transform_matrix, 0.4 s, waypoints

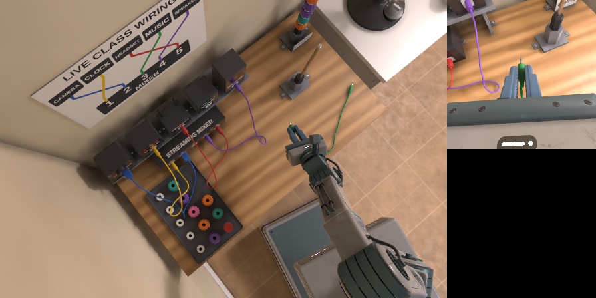R 552 35 145, 77 -12 -62, -15 -99 1, 10. Camera 456 333 1206, 13 -7 -99, -45 -89 0
matrix: 0.615 -0.145 0.775 0.552 -0.079 -0.989 -0.123 0.035 0.784 0.014 -0.620 0.145; gripper: 0.010

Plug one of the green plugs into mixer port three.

matrix: 0.600 0.155 0.785 0.573 0.093 -0.988 0.124 0.187 0.795 -0.001 -0.607 0.183; gripper: 0.000
